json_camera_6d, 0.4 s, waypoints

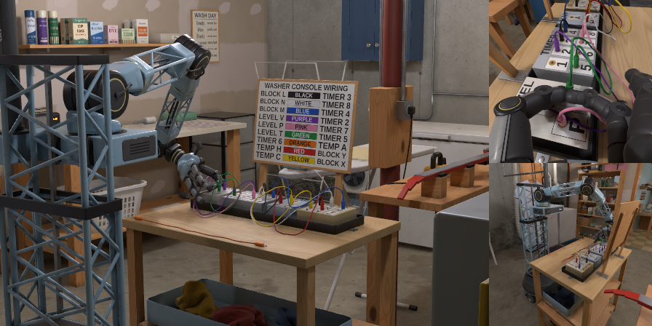R -99 86 2698, 77 56 -31, -50 21 -84, 0, tips 0 -15 160, 30 94 176, 0 2 156, -30 95 176. Base. Camera 607, -1 -99 -16
{"arm": {"position": [-0.099, 0.086, 2.698], "rotation": [0.407, -0.800, -0.440, -0.495, 0.212, -0.843], "gripper": 0.000, "thumb": [0.000, -0.015, 0.160], "index": [0.030, 0.094, 0.176], "middle": [0.000, 0.002, 0.156], "ring": [-0.030, 0.095, 0.176]}, "base": [0.000, 0.000, 0.000]}

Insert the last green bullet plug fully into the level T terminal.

{"arm": {"position": [-0.100, 0.090, 2.698], "rotation": [0.415, -0.800, -0.434, -0.495, 0.202, -0.845], "gripper": 0.000, "thumb": [0.000, 0.011, 0.140], "index": [0.030, 0.094, 0.177], "middle": [0.000, -0.026, 0.134], "ring": [-0.030, 0.094, 0.177]}, "base": [0.000, 0.000, 0.000]}
